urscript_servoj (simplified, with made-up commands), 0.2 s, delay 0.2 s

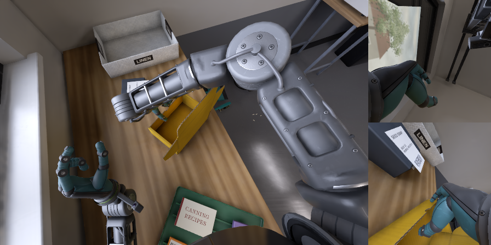R joints 103 1 -124 85 -99 96 -75, 512 -63 79, -26 -40 -88, 84 -54 0, 51, tips 15 2 125, 15 92 125, 6 44 74, -10 40 66. L joints -31 5 -16 138 9 46 32, 346 147 342, 71 -46 54, 12 -67 -73, 25, tips 15 -19 124, 16 -75 126, 6 -44 74, -10 -40 66. Torso joints 504. Base. Head -22 68. Camera 213 -21 643, 35 -14 -93, -37 -93 0
right: servoj([1.7895, 0.0186, -2.1556, 1.4831, -1.7313, 1.6762, -1.3141])
right: rq_move(119)
right: set_thumb([0.015, 0.002, 0.125])
right: set_index([0.015, 0.092, 0.125])
right: set_middle([0.006, 0.044, 0.074])
right: set_ring([-0.010, 0.040, 0.066])
left: servoj([-0.5396, 0.0892, -0.2810, 2.4028, 0.1539, 0.8042, 0.5535])
left: rq_move(189)
left: set_thumb([0.015, -0.019, 0.124])
left: set_index([0.016, -0.075, 0.126])
left: set_middle([0.006, -0.044, 0.074])
left: set_ring([-0.010, -0.040, 0.066])
set_torso([0.504])
set_base([0.000, 0.000, 0.0000])
set_head([-0.3812, 1.1820])

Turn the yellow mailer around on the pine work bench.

right: servoj([1.7307, 0.0077, -2.1354, 1.3428, -1.6257, 1.7725, -1.1999])
right: set_thumb([0.015, 0.001, 0.124])
left: servoj([-0.5399, 0.0894, -0.2811, 2.4013, 0.1538, 0.8066, 0.5537])
left: rq_move(190)
left: set_thumb([0.015, -0.020, 0.125])
left: set_index([0.015, -0.074, 0.125])
set_torso([0.505])
set_base([0.000, 0.000, 0.0002])
